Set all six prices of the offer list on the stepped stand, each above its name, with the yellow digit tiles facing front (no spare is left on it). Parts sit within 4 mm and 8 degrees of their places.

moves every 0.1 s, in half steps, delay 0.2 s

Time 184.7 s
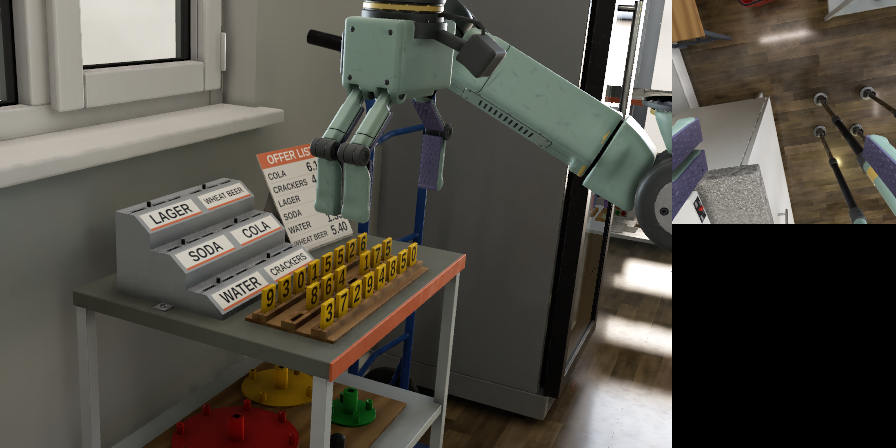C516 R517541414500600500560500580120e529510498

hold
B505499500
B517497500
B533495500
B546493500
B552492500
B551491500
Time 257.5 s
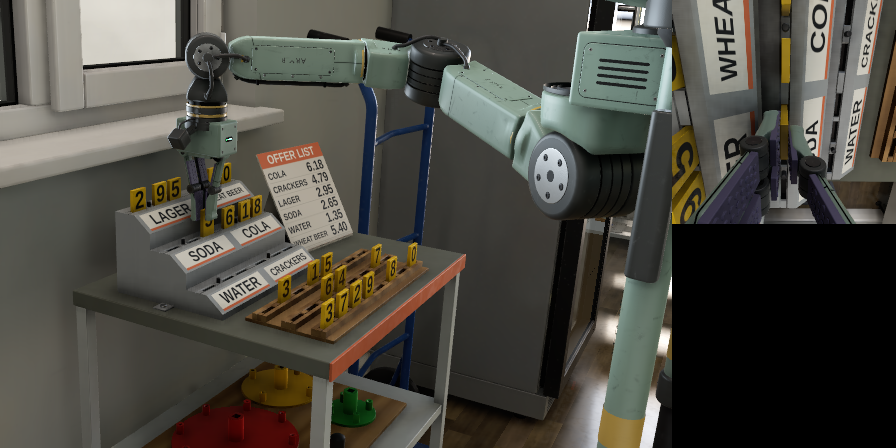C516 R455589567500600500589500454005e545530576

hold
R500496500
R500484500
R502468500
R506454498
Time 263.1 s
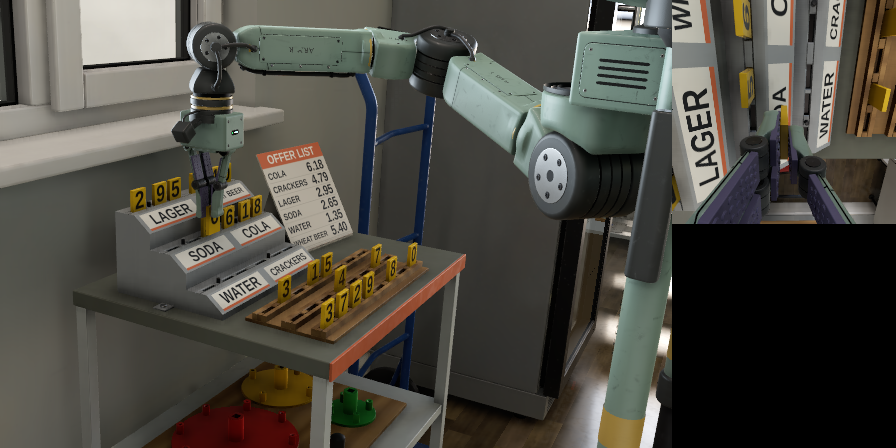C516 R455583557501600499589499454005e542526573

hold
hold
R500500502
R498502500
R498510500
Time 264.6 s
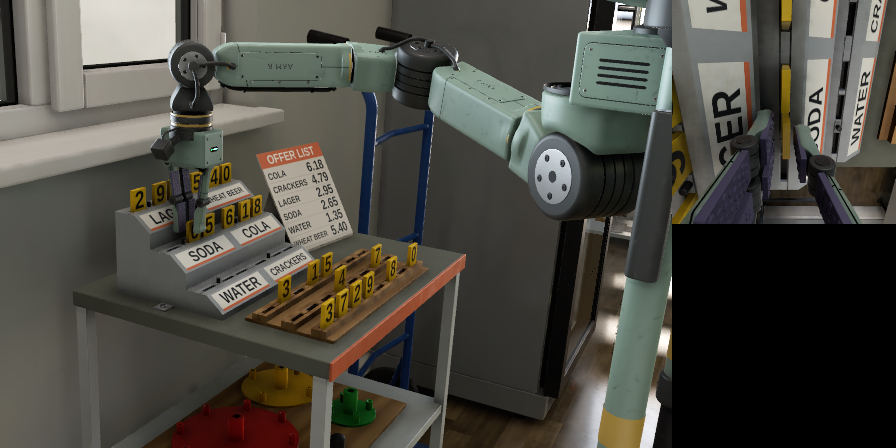C516 R451589559500600500589500454016e540529573

R520454495
R548468488
R575488480
R591504475
R595514473
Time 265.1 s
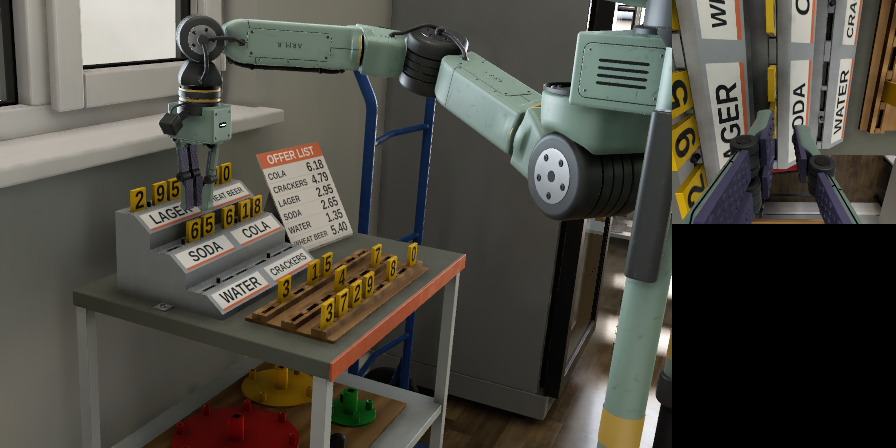C516 R461580556500600500589500454016e549523575

R597522473
R601526471
R599528471
R597530473
R595534473
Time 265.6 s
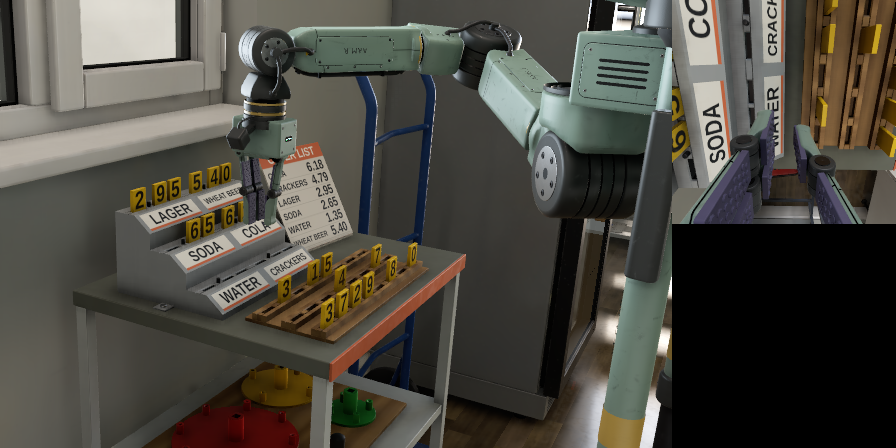C516 R487586549500600501589501454016e572522582

R595538473
R591540475
R583540477
R557534482
R534528491
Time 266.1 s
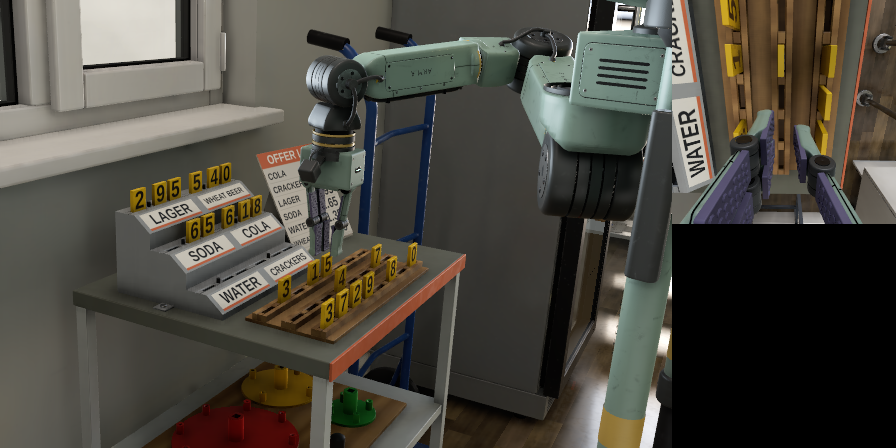C516 R510594543500600500589500454016e592525583

R516516495
hold
R500500500
hold
hold
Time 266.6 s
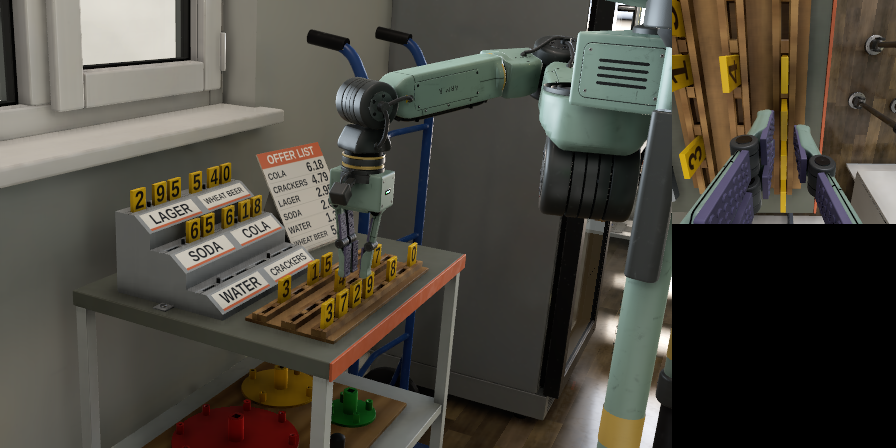C516 R516599541500600500589500454016e596526583

hold
R500520500
R500538498
R500538498
R500528500
R500514500
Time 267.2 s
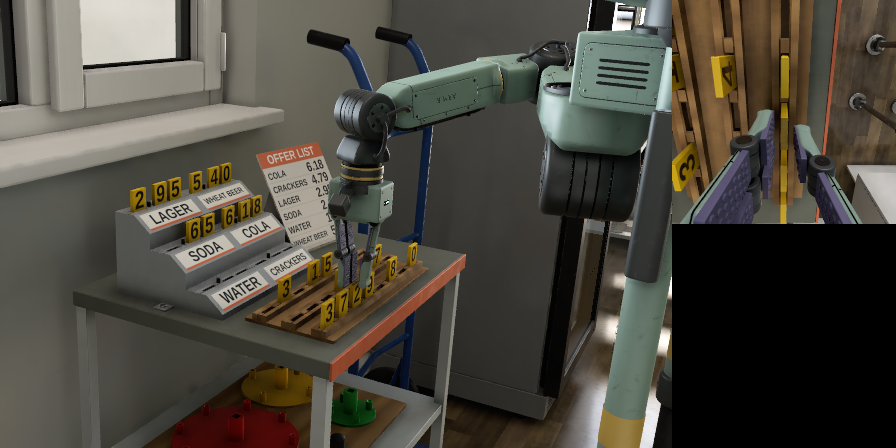C516 R516606541500600500589499454016e594529584

hold
hold
R500498500500500500484
hold
hold
hold
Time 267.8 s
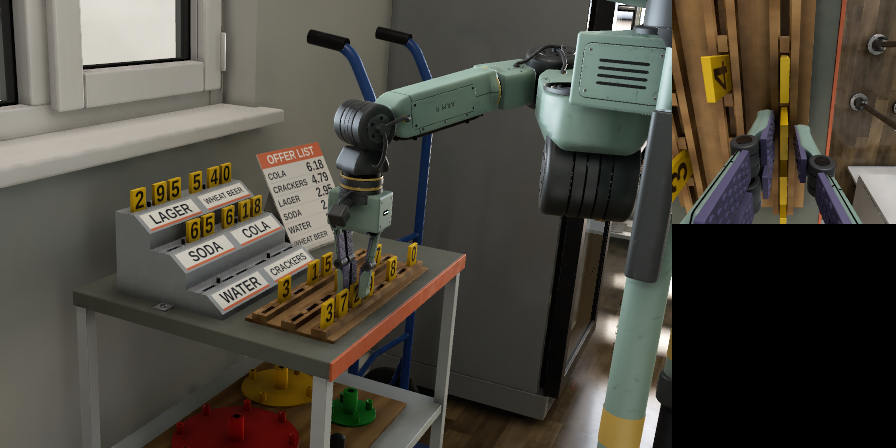C516 R516607541500600500589500454008e594530584

hold
hold
R500498500
R500482500
R500462500
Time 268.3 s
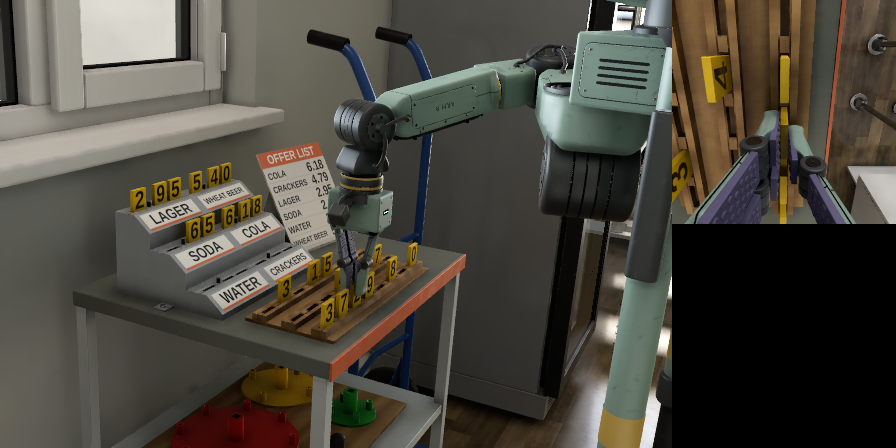C516 R516607541500600500589500454005e594530584

R498432500
R490412500
R464412503
R434422504
R408442507500500500500e412496503
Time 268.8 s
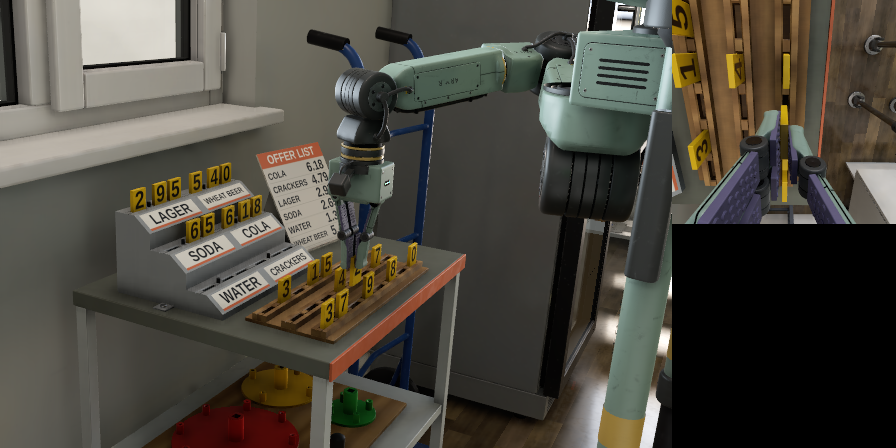C516 R515591541500600500589500454005e594522582

R398464507e402522507
R392480507e398518499
R388488508
R390496508
R390502510
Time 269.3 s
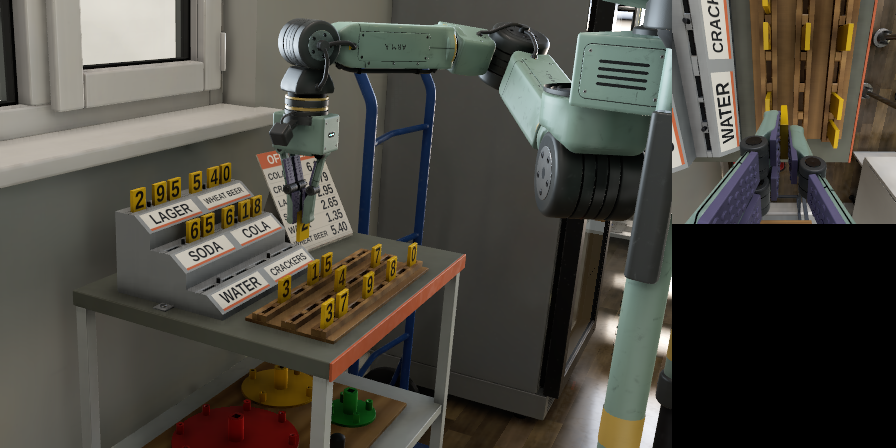C516 R486579543501600499589499454005e568523581

R388510512
R388514514
R392520513
R400524513
R424524514
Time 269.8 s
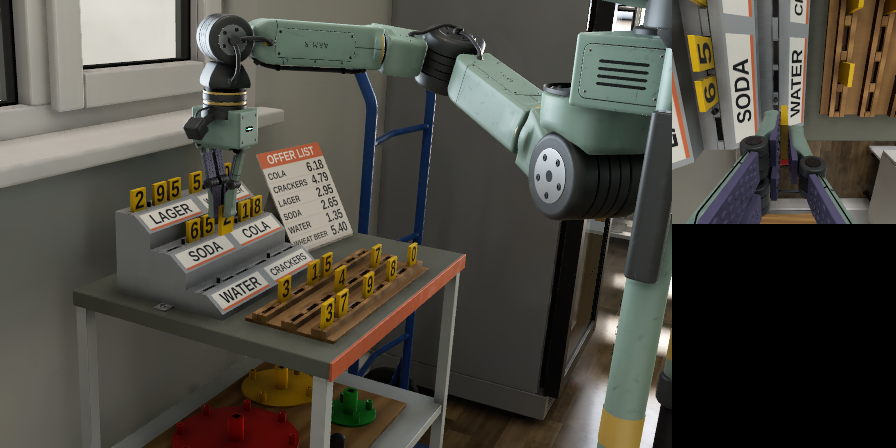C516 R460580545501600499589499454005e542526573

R452520512
R476512509
hold
hold
R500502500
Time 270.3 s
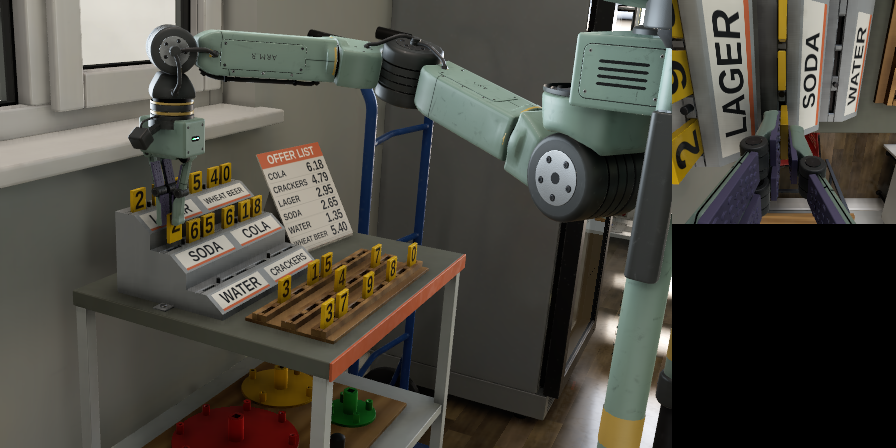C516 R445585548500600500589500454005e533529568

hold
hold
hold
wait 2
R500512498
R500522498
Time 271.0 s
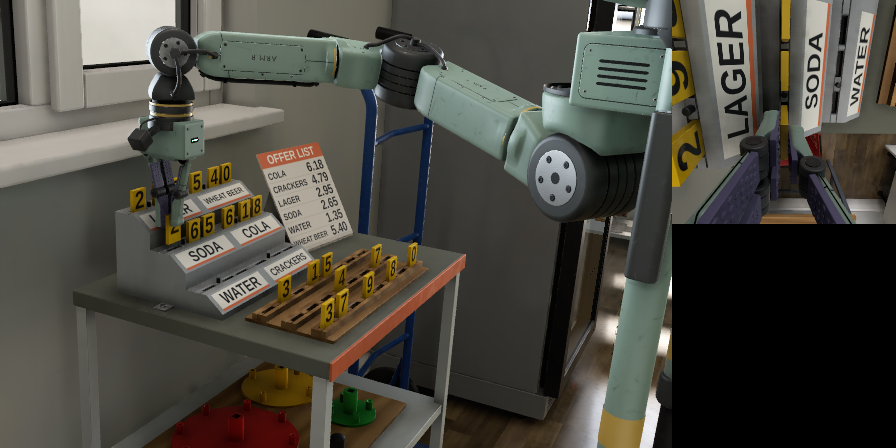C516 R445585548500600500589500454005e533529568

R500526500
R500524502500500500510
R500516500
hold
hold
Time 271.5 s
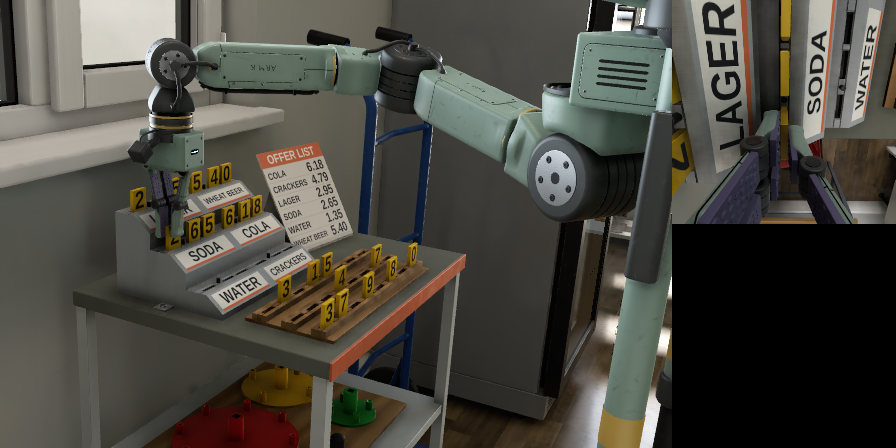C516 R445590548500600500589500454007e533532569

R500496500
R500482500
R502464500
R512452500
R530452501
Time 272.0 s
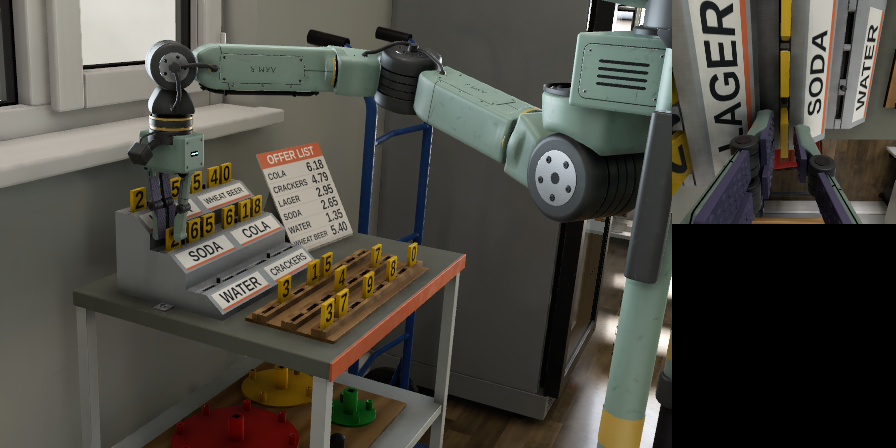C516 R445587548500600500589500454016e533530568

R562472504
R592492505
R608506505
R612514504
R612522504
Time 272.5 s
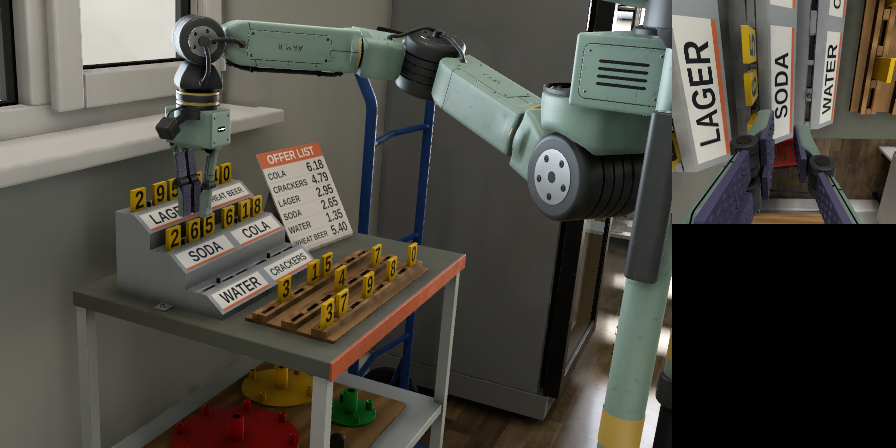C516 R463581549499600500589501454016e550525576

R610526502
R612528504
R612530504
R608532505
R608536503
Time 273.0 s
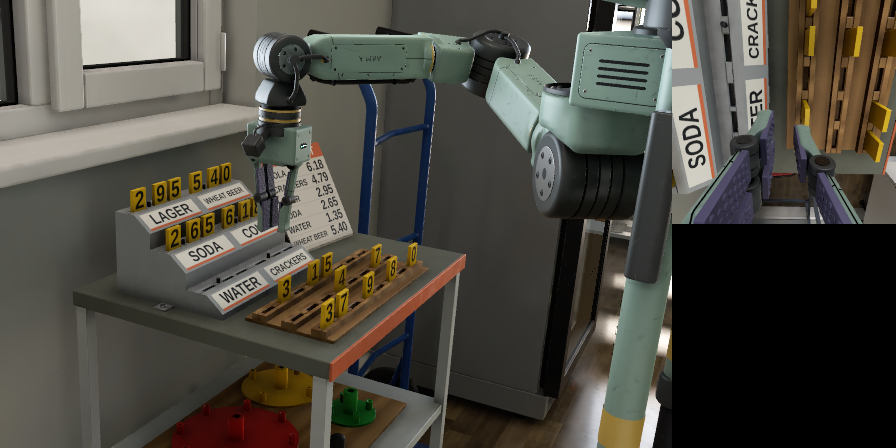C516 R493587550499600500589501454016e578526584

R604538503
R596540503
R570536504
R542530503
R520518501
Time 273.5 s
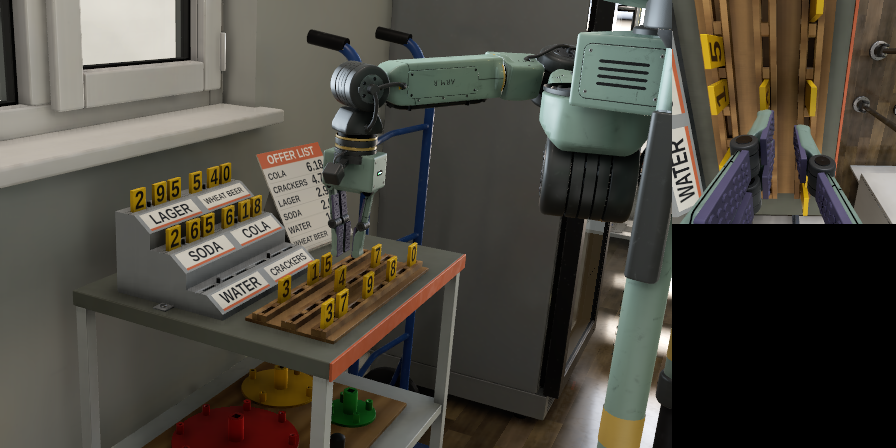C516 R518597551499600500589501454016e604532583

R506506500
hold
hold
R500520500
R500536500
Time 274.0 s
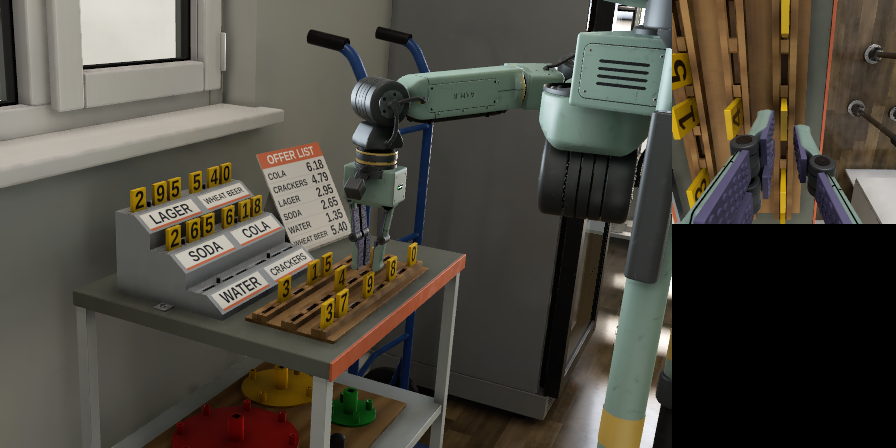C516 R522600551500600500589500454016e606533583

R500536500
R500526500
hold
R500502498
R500500500500500500484
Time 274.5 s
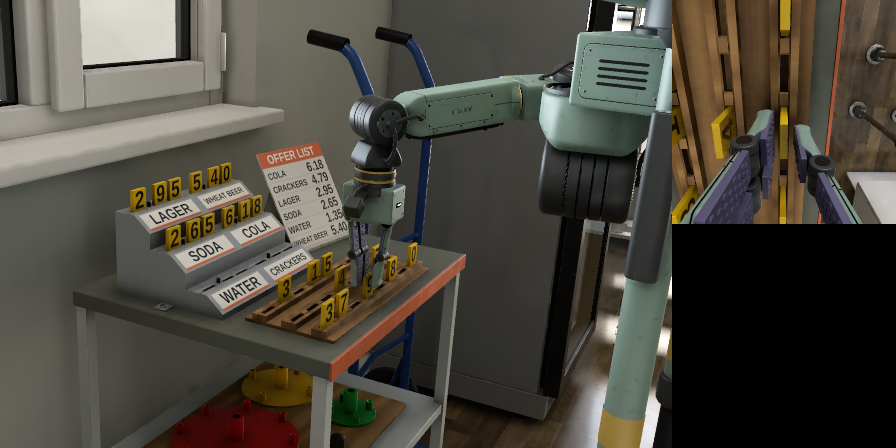C516 R522607551500600500589500454016e606536583

hold
R500500500
hold
hold
hold
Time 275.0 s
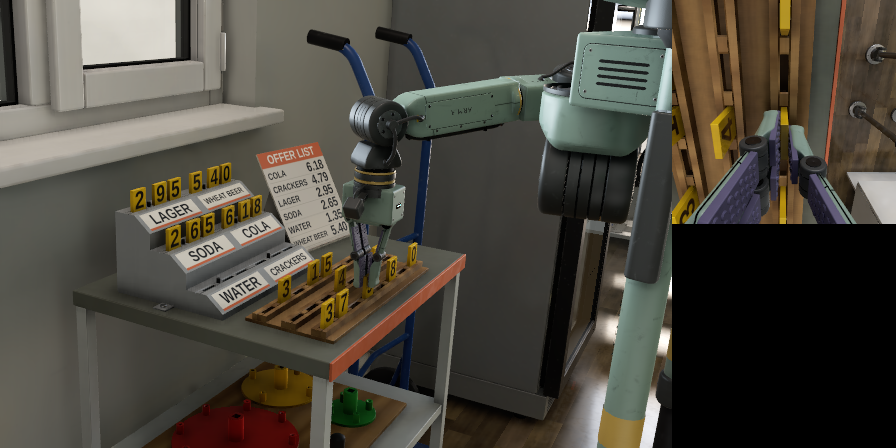C516 R522607551500600500589500454005e606536583

R500498500
R500482500
R498460502
R492432514
R483416531
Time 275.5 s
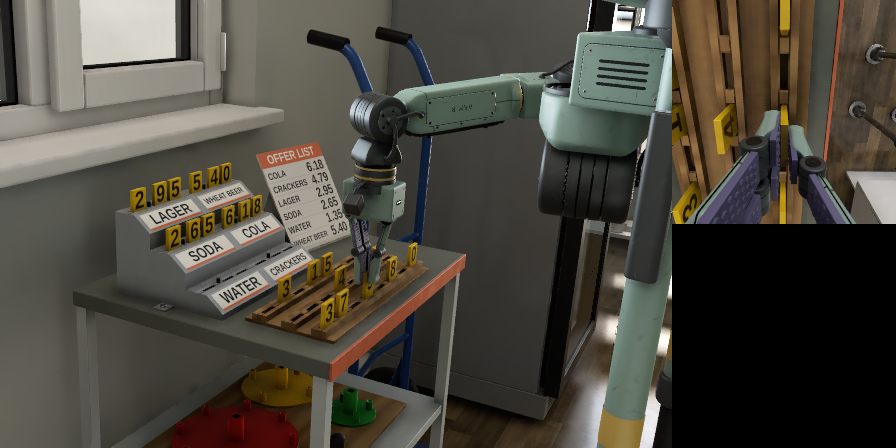C516 R521601551500600500589500454005e606534583

R466426553
R450448574
R441476588
R435498592
R431516590
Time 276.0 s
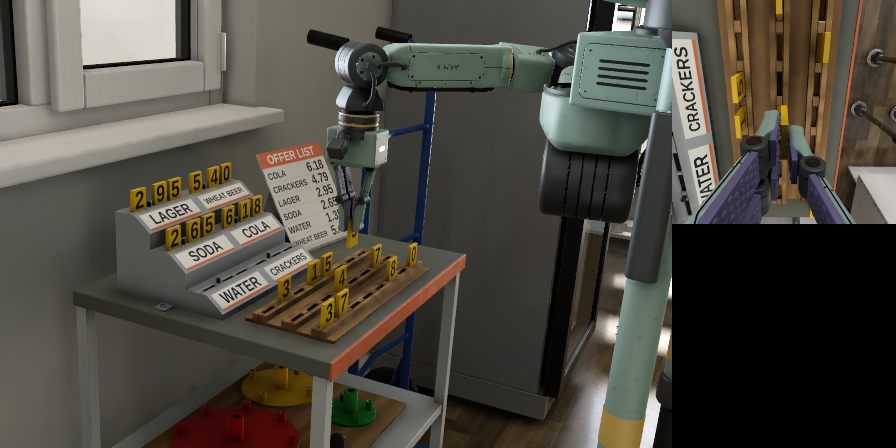C516 R511587567500600499589499454005e600528583

R429528584
R428538576
R430542566
R444538548
R461528529
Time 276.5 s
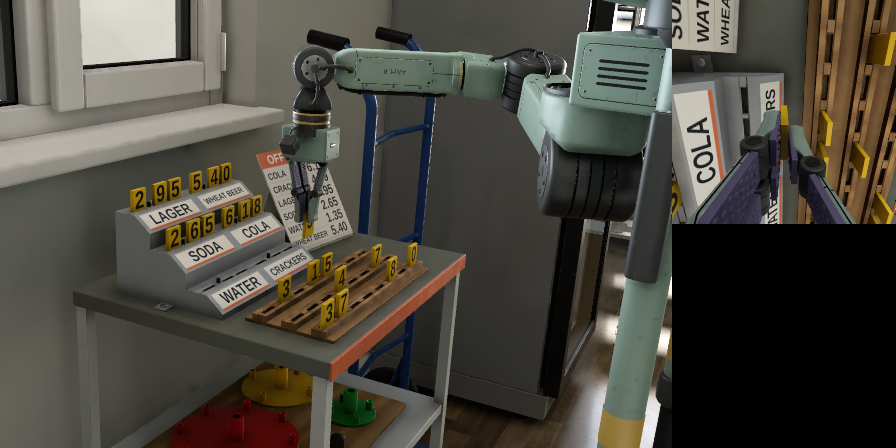C516 R492594588501600499589499454005e582534586

R480516513
R494506504
hold
hold
R500512500
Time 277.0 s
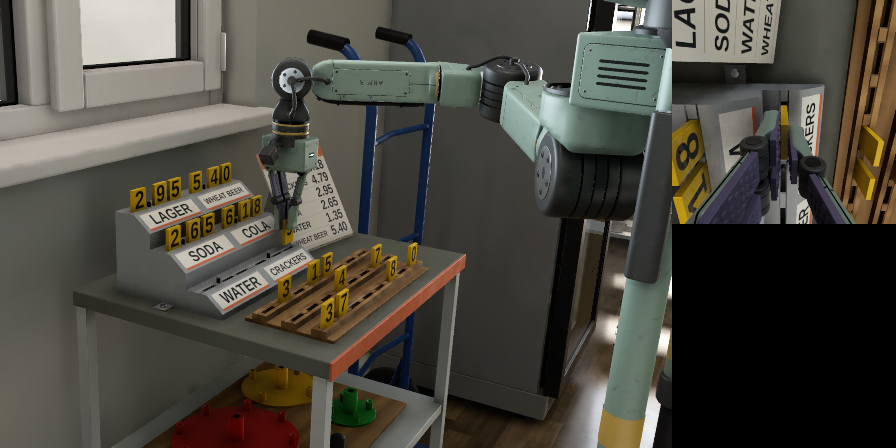C516 R487598592500600500589500454005e577536586

R498524500
R498528498
R500524498500500500510
R502514500
hold
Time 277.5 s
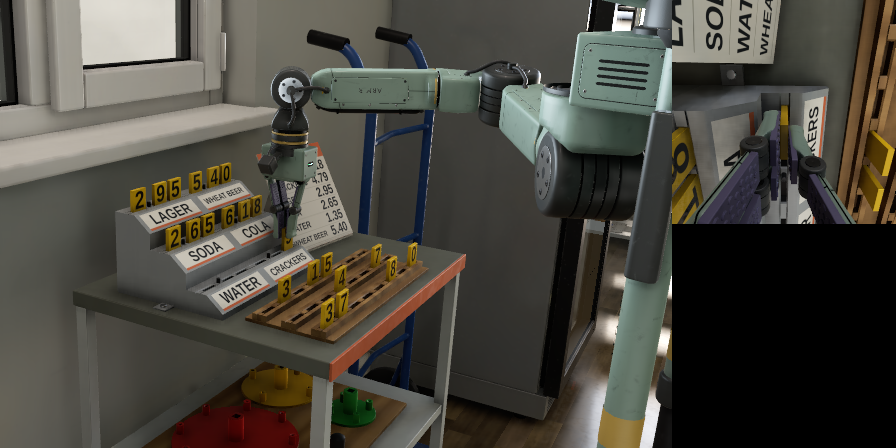C516 R487603592500600500589500454005e577539586

hold
R500498500
R500484500
R502466500
R512456500
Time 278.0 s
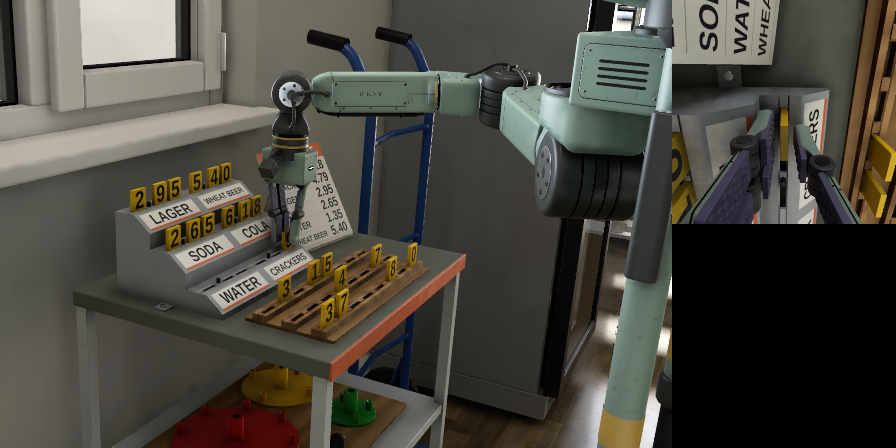C516 R487601592500600500589500454016e577538586

R526458497
R556472494
R588486489
R604500487
R606508489
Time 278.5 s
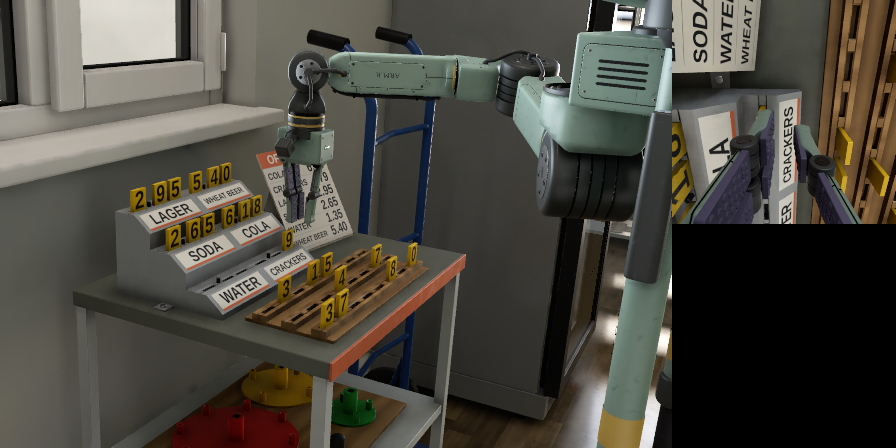C516 R499593590500600500589500454016e589533585

R604516489
R596522489e591520479
R568526492e566522484
R540526495e538514489
R516516497
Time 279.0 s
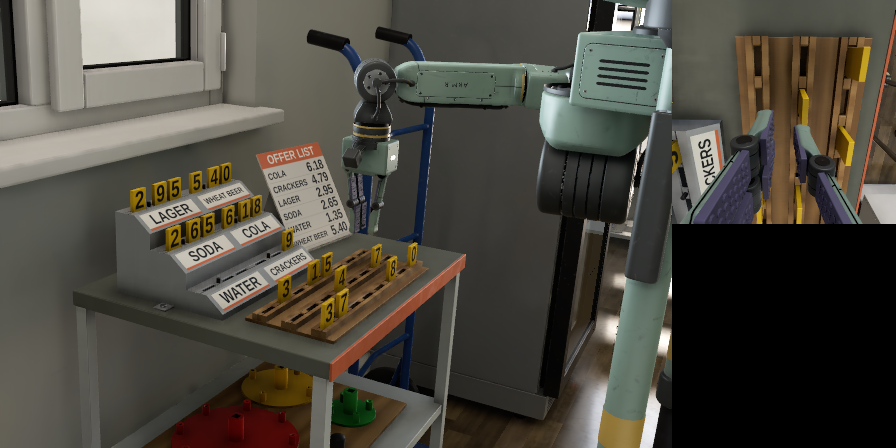C516 R524597588499600500589501454016e615536581

R506506498
hold
R500500500
R500504500
R500520500
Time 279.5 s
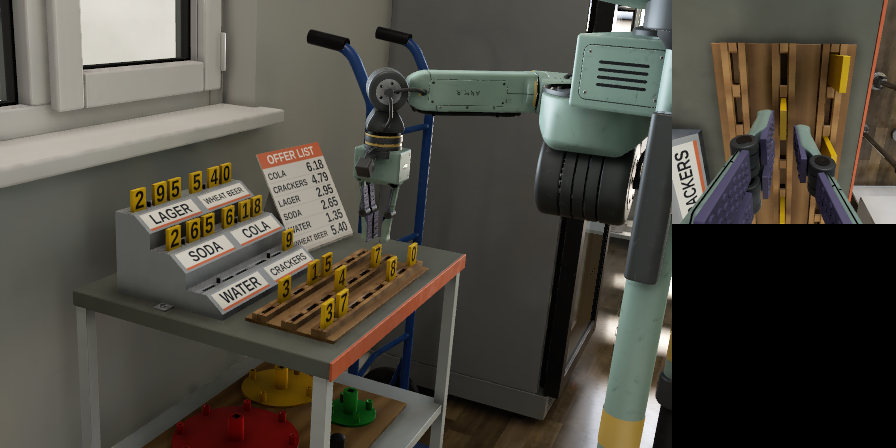C516 R526600587500600500589500454016e617537580

R500534500
R500536500
R500524500
R500512500
hold
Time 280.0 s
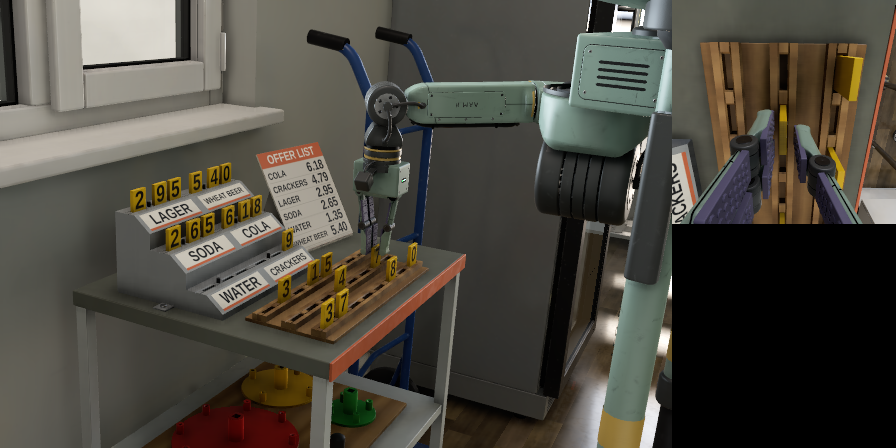C516 R527606587500600500589500454016e616540581

hold
R500500500500500500484
hold
hold
hold
hold
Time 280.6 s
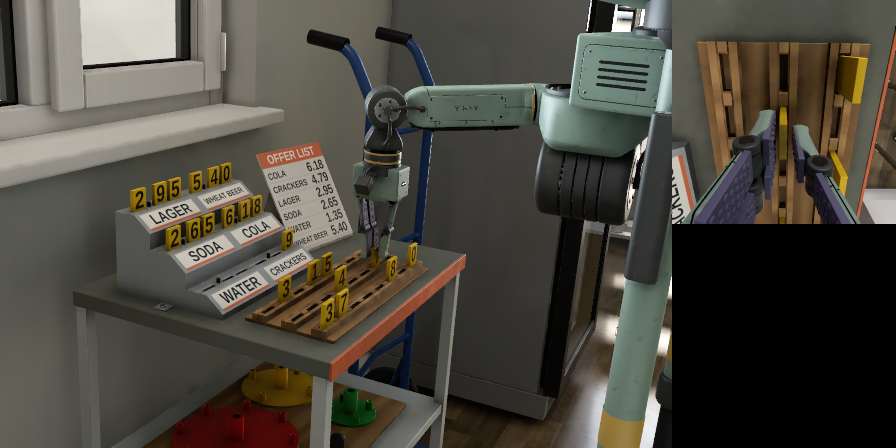C516 R527607587500600500589500454006e616540581

hold
R500498500
R500484500
R500466500
R500442500
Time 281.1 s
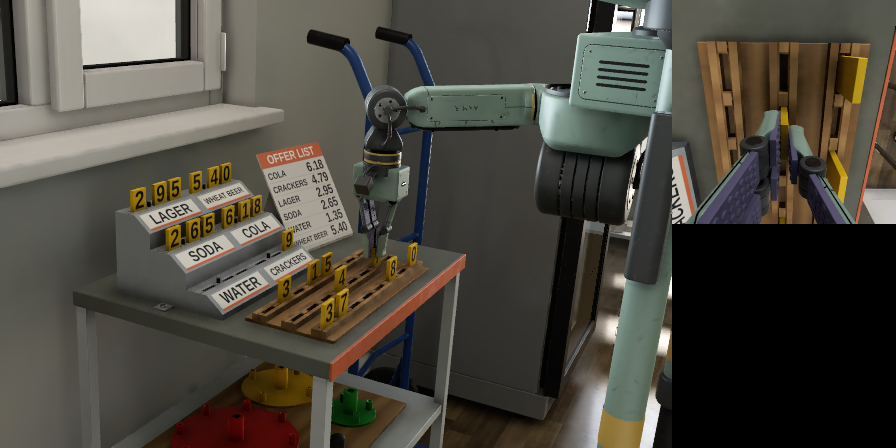C516 R527607587500600500589500454005e617540580

R494420498
R484410495
R468416487500500500500
R443438482
R423466478
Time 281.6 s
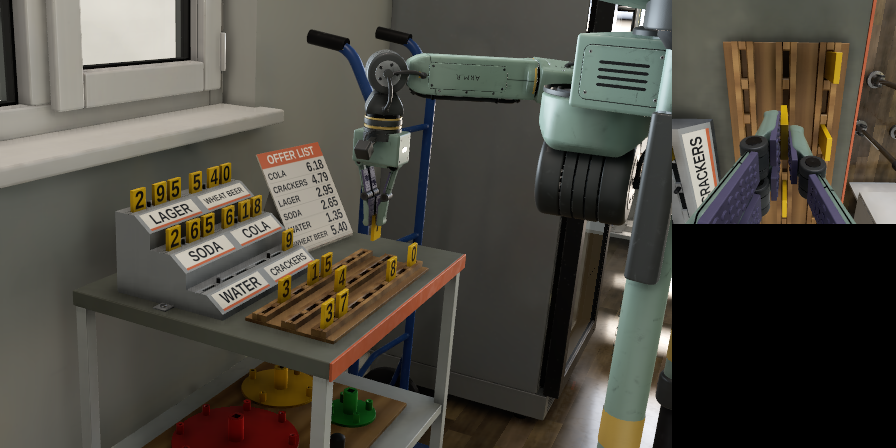C516 R524588586500600500589500454005e613530580

R411500479
R405526481
R408542489
R414548497
R418554505
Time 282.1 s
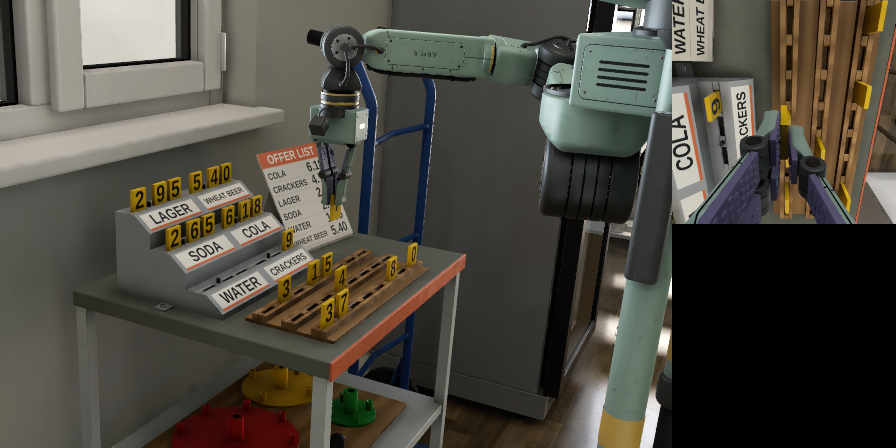C516 R502585581501600500589499454005e590528584

R428552510
R448540514
R466524513
R484512509
R496504502
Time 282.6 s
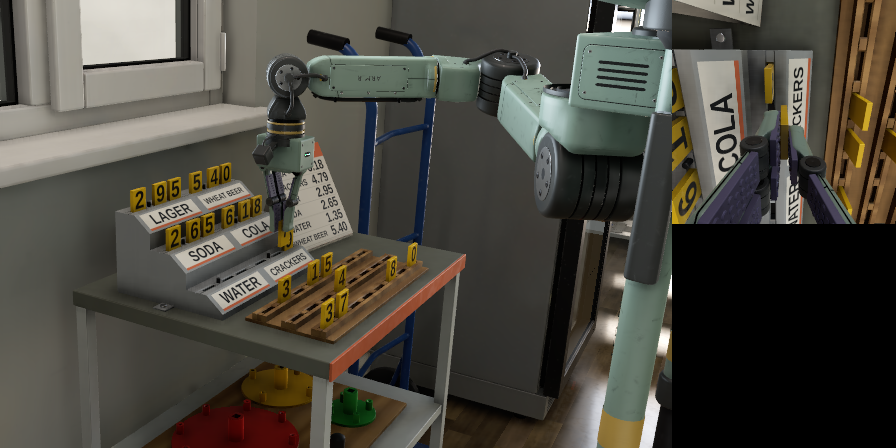C516 R483597583500600500589500454005e573535585

hold
hold
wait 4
R502504500
R502508498
R500514498
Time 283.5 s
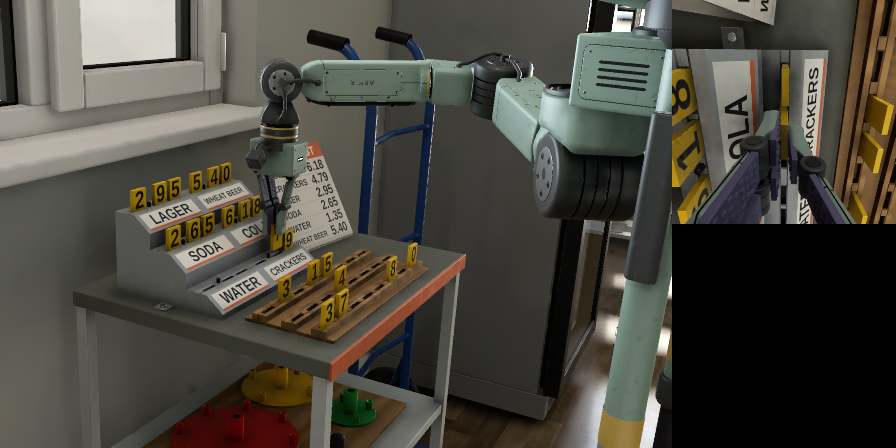C516 R483598583500600500589500454005e573535585

R500520500
R500520500
R500518500500500500510
R500510500
hold
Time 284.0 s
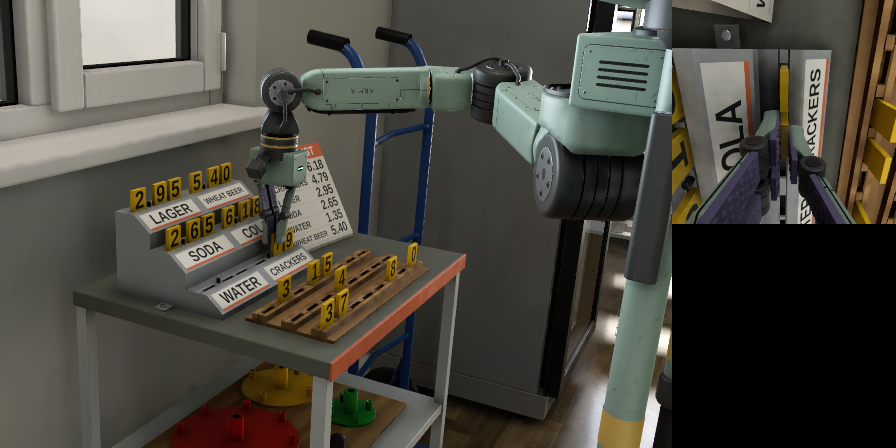C516 R483603583500600500589500454007e573537585

R500500500
R500498500
R500482500
R502464498
R508448494
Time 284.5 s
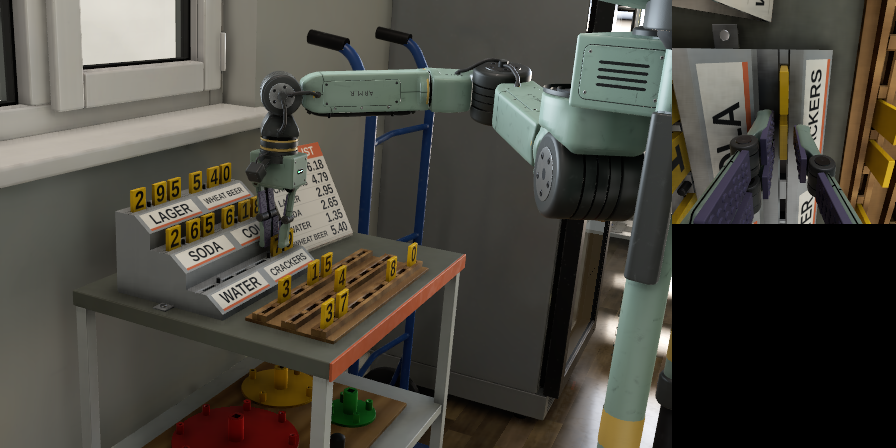C516 R483602583500600500589500454016e573537585

R517444483
R541458461
R562480440
R576500430
R578514425
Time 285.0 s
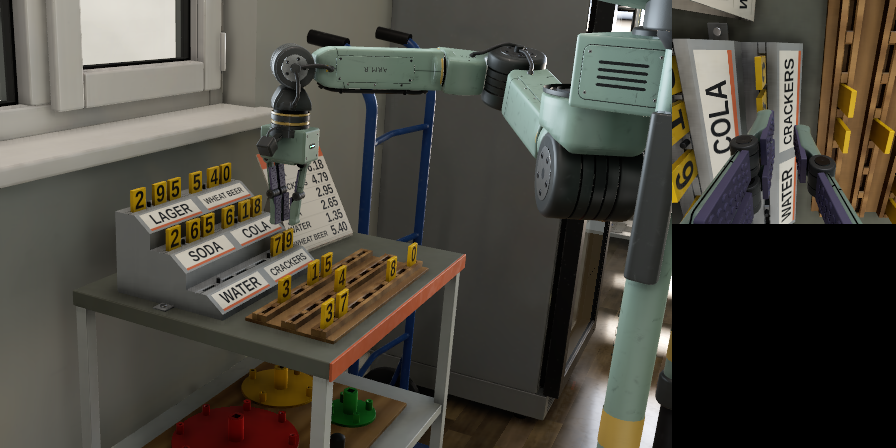C516 R493591573500600500589501454016e581530585

R576526428
R566532436
R548534452
R529532473
R512520490
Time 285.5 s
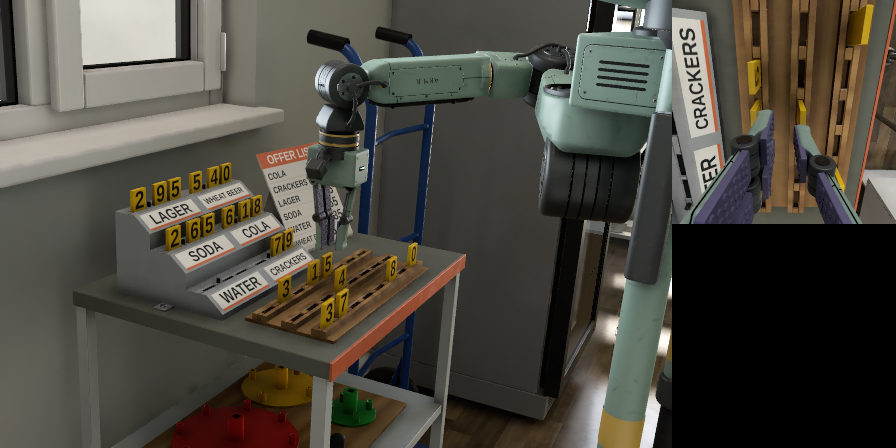C516 R509597558500600501589501454016e596530584

hold
hold
hold
R498520500
R498536500
R498536500
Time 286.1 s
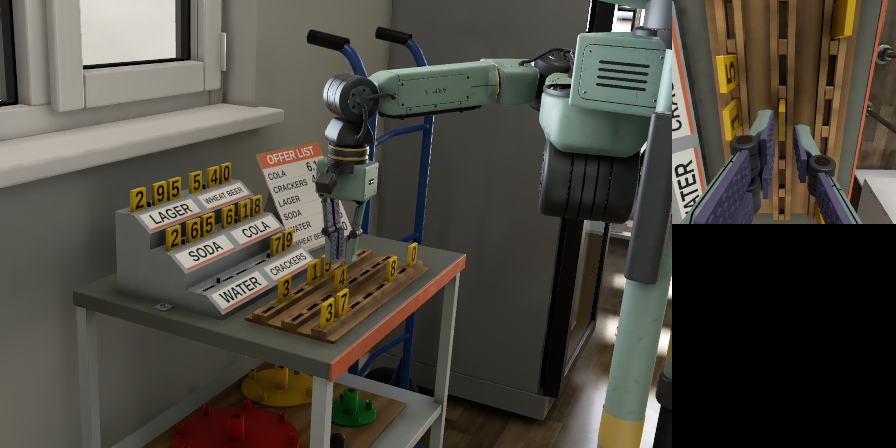C516 R511600557500600500589500454016e597532584

R498524500
R500514500
hold
hold
R500498500500500500484
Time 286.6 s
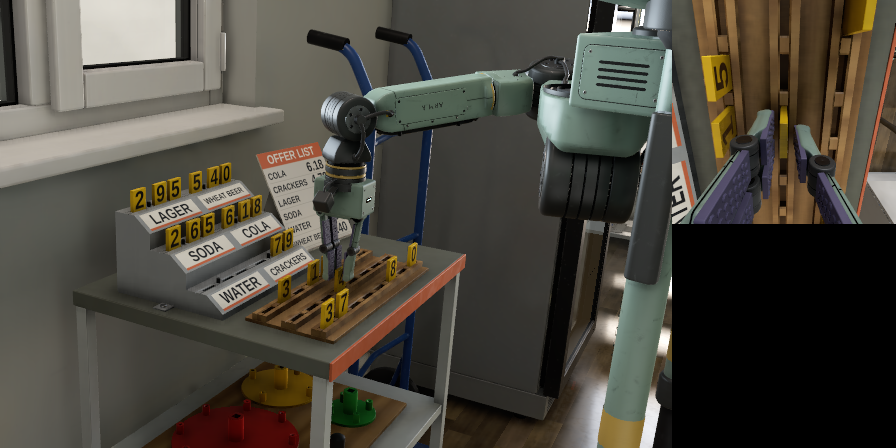C516 R511607557500600500589500454016e596535585

hold
R500500500
hold
hold
hold
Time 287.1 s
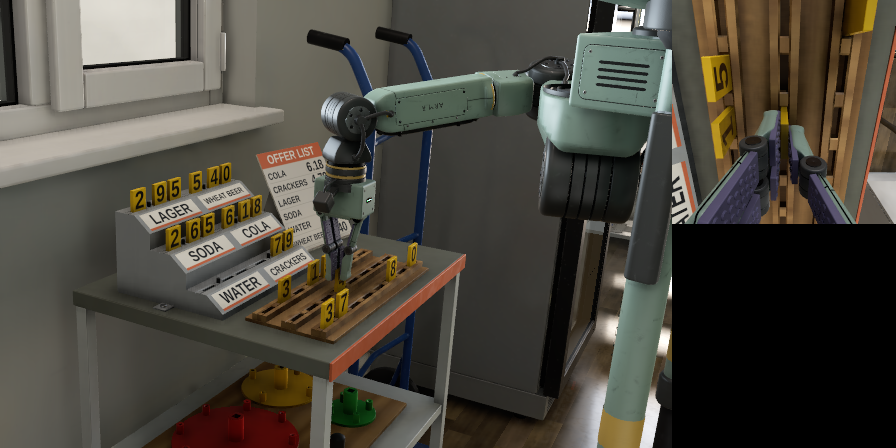C516 R511607557500600500589500454006e596535585

R500498500
R500484500
R500464500
R494440504
R480426509
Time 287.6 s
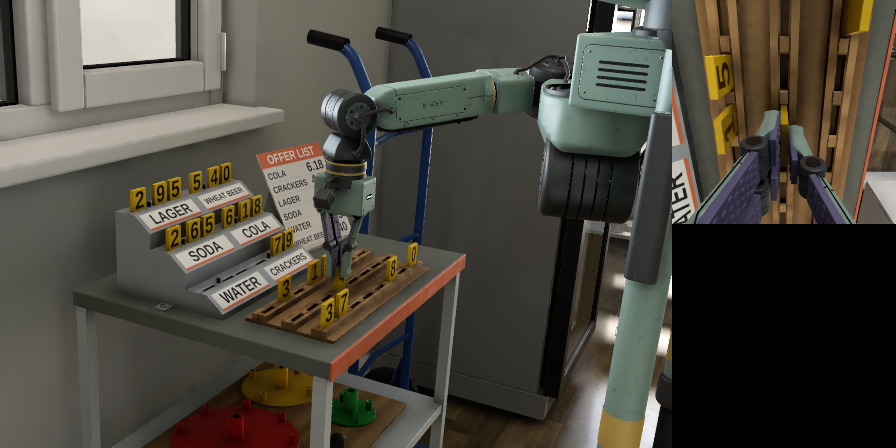C516 R511603557500600500589500454005e596533585

R455438519
R427460532
R411486541
R407508543
R411526541
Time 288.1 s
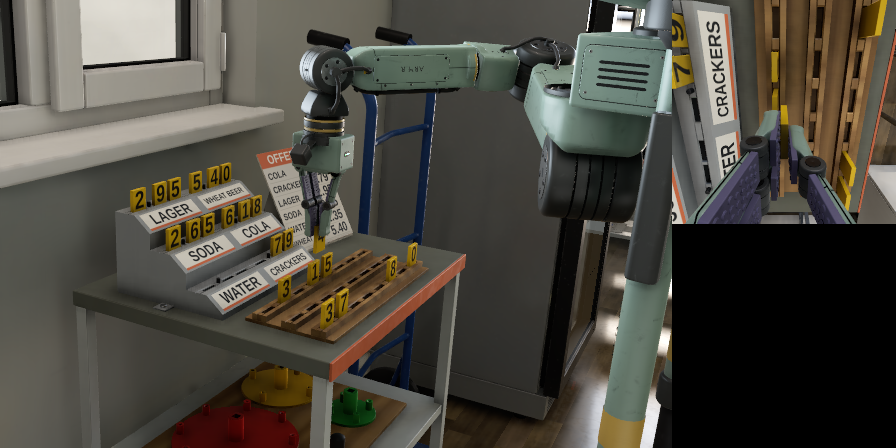C516 R496590563501600499589499454005e584528584

R419534539
R439532530
R461526519
R482514509
hold
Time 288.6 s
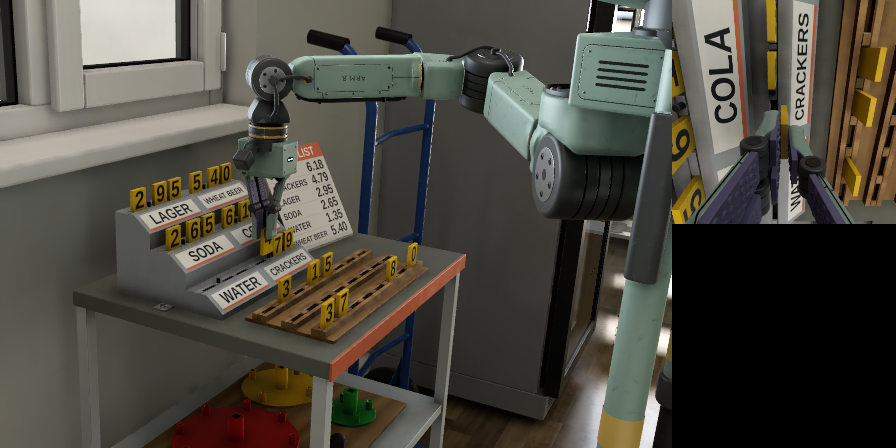C516 R478597572501600499589499454005e567533584

hold
hold
R500512500
R500522500
R500526500
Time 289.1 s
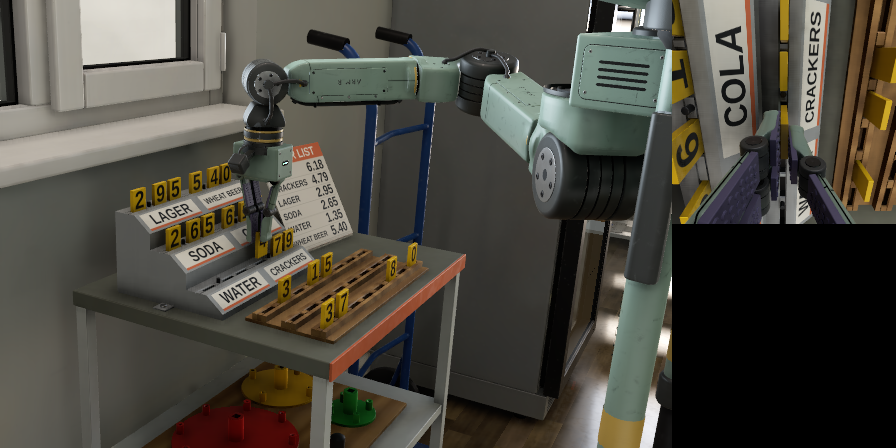C516 R477598572500600500589500454005e567534584

R500524500500500500510
R500516500
hold
hold
R500496500
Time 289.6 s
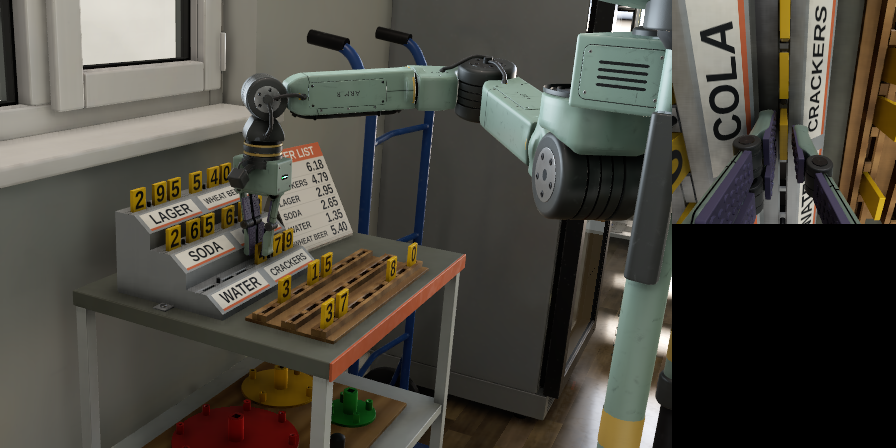C516 R477603572500600500589500454016e566536584

R500480500
R502464500
R512456502
R528460501
R558474502
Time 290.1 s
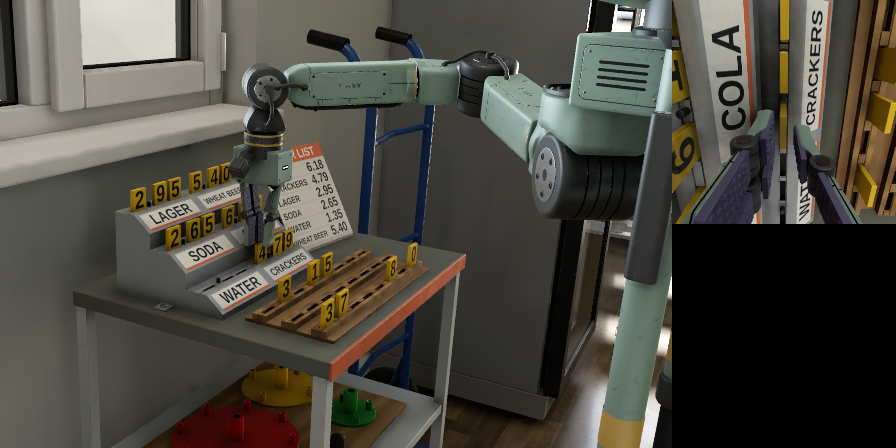C516 R478597572500600500589500454016e568533584

R588492501
R600510501
R594522501
R570530500
R540528501
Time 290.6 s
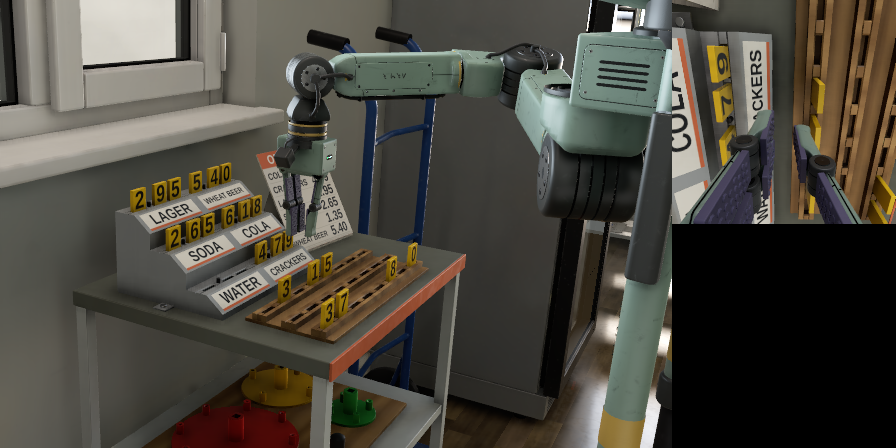C516 R499595573499600500589501454016e589531585

R518518499e514514502
hold
R500500500
hold
R500504500
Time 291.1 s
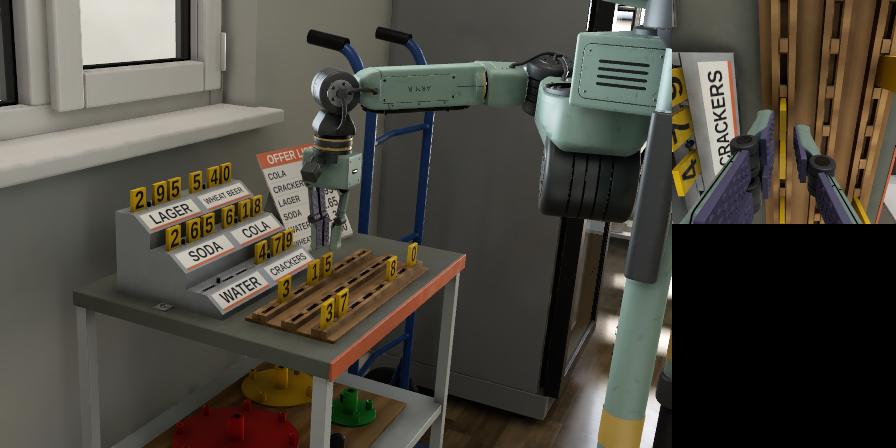C516 R505599573500600500589500454016e595533585

R500520500
R498536502
R498536502
R500526500
R500512500
hold
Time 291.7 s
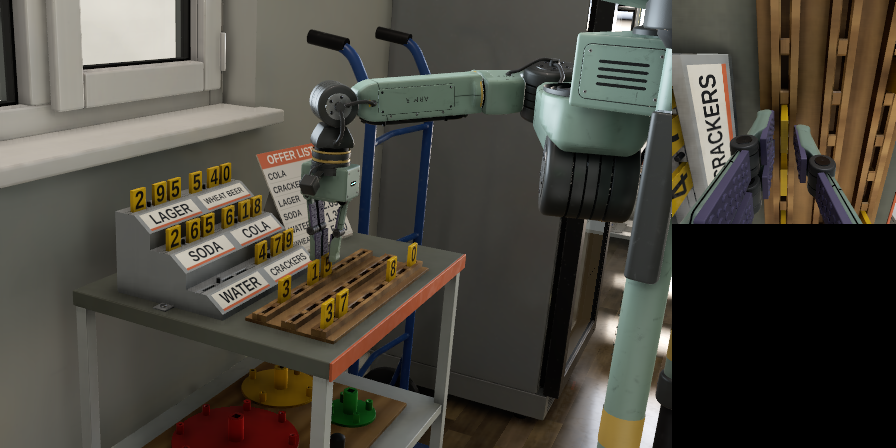C516 R505606573500600500589500454016e594537586

R500500500
R500500498500500500484
hold
R500500500
hold
